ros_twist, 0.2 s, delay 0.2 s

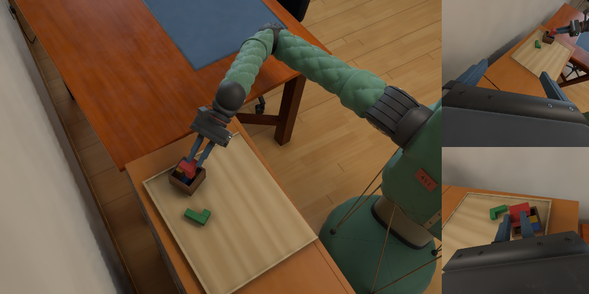R 617 -537 117, 85 19 -50, 22 -98 0, 20. L 747 4 311, 26 -78 -57, -95 -30 -2, 110. Camera 979 -54 1216, -35 -37 -86, -72 69 0

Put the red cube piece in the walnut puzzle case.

right_twist: {linear: {x: 0.001, y: 0.000, z: -0.020}, angular: {x: 0.00, y: 0.00, z: 0.00}}
right_gripper: {position: 0.000}
left_twist: {linear: {x: 0.000, y: 0.000, z: 0.000}, angular: {x: 0.00, y: 0.00, z: 0.00}}
left_gripper: {position: 0.110}
